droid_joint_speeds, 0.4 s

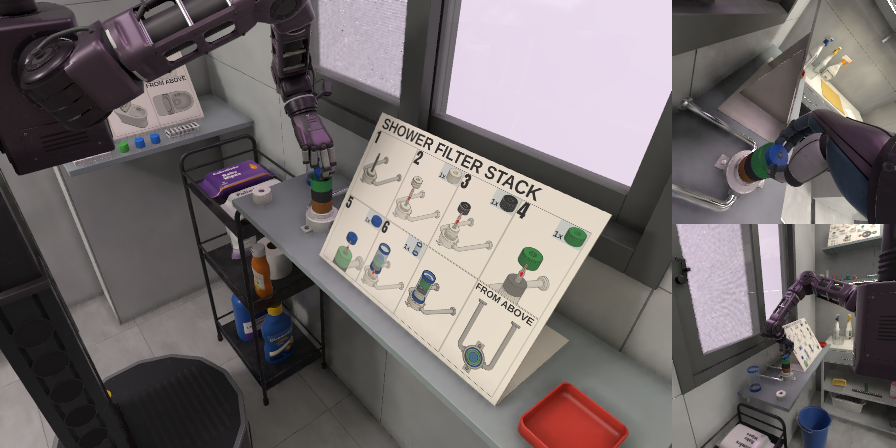R joints 118 21 -146 104 100 -79 166, 455 -206 132, 0 0 -100, -16 -99 0, 23, tips 13 21 104, 20 57 105, 5 56 105, -9 34 53, -18 33 48. Torso joints 727. Base. Camera -27 -880 587, 50 64 -58, 79 -61 -1

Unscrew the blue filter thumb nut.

[0.11, 0.17, -0.06, 0.53, -0.87, 0.21, -0.43, 0.90, 0.000, 0.000, 0.000, 0.000, -0.003, 0.000, 0.000, -0.007, -0.002, 0.000, 0.000, -0.003, -0.001, 0.001, -0.007, 0.002, 0.000, 0.000, 0.000]
